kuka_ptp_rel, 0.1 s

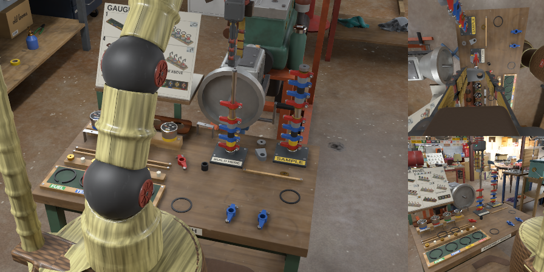R joints -1 24 14 72 0 69 82, 702 8 1149, 0 0 -100, -99 -15 0, 47. Torso joints 251. Camera -550 -412 1806, 75 31 -59, 39 -92 2

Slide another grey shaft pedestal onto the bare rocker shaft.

PTP_REL {A1 0.03, A2 0.30, A3 -0.09, A4 -0.34, A5 -0.19, A6 0.23, A7 0.12}
GRIP(37.0)
